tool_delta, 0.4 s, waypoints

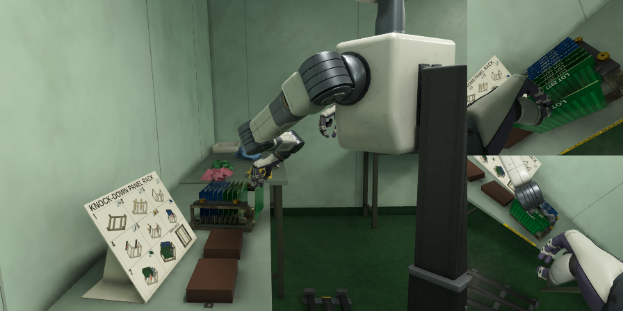R 400 161 1421, 0 100 0, -100 0 9, 11, tips 15 34 124, 23 60 125, 6 60 125, -10 40 66, -22 39 59. L 93 347 1360, -17 99 3, 97 17 -16, 0, tips 15 -42 124, 23 -52 126, 7 -54 125, -10 -40 63, -21 -39 56. Base. Camera 1336, -1 16 99, 100 5 0

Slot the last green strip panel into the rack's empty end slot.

R500499499500500500501t500500500i500500500m500502500r500500500l500500500 L524476413491500504500t503480491i498511496m499509495r500500497l500499497
